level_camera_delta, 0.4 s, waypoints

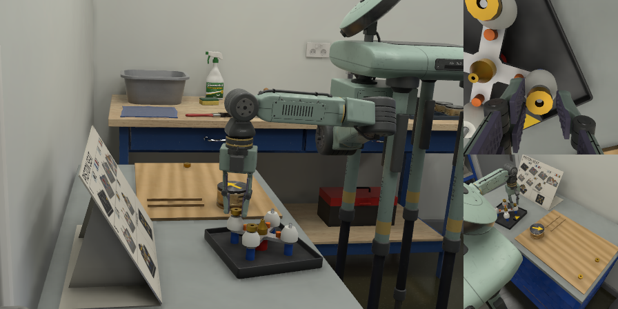R 34 461 1276, 0 100 0, -99 0 11, 31. Base. Camera 1415, 1 25 97, 100 -5 0

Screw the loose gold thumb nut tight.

R500500500500398500500 B500500500
